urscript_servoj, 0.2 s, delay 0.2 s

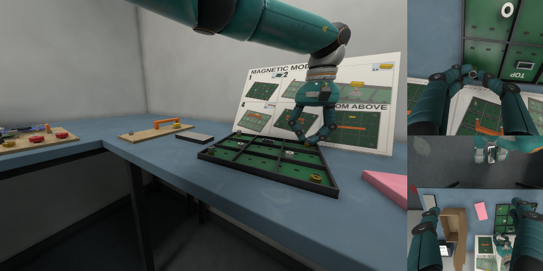R joints 144 77 -63 129 137 -101 2, 289 -150 1085, 0 0 -100, 0 100 0, 126, tips 0 -75 146, 12 74 147, -12 74 147. L joints 123 24 -92 45 -75 82 138, 640 2 834, 1 0 -100, -4 100 0, 5, tips 0 11 145, 12 -12 146, -12 -10 146. Torso joints 372. Base. Head 33 16. Camera 172 50 942, 81 52 -27, 54 -84 0
servoj([2.5122, 1.3404, -1.0943, 2.2506, 2.3845, -1.7646, 0.0406]) # right
rq_move(0) # right
set_thumb([0.000, -0.075, 0.146]) # right
set_index([0.012, 0.074, 0.147]) # right
set_middle([-0.012, 0.074, 0.147]) # right
servoj([2.1386, 0.4258, -1.6005, 0.7871, -1.3052, 1.4358, 2.4022]) # left
rq_move(246) # left
set_thumb([0.000, 0.011, 0.145]) # left
set_index([0.012, -0.012, 0.146]) # left
set_middle([-0.012, -0.010, 0.146]) # left
set_torso([0.372])
set_base([0.000, 0.000, 0.0000])
set_head([0.5687, 0.2726])

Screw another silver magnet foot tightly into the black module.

servoj([2.5126, 1.3397, -1.0944, 2.2492, 2.3844, -1.7653, 0.0404]) # right
servoj([2.1173, 0.4036, -1.5527, 0.7449, -1.3513, 1.4616, 1.4497]) # left
rq_move(255) # left
set_thumb([0.000, 0.003, 0.142]) # left
set_index([0.012, -0.006, 0.144]) # left
set_middle([-0.012, -0.005, 0.144]) # left
set_head([0.5662, 0.2725])
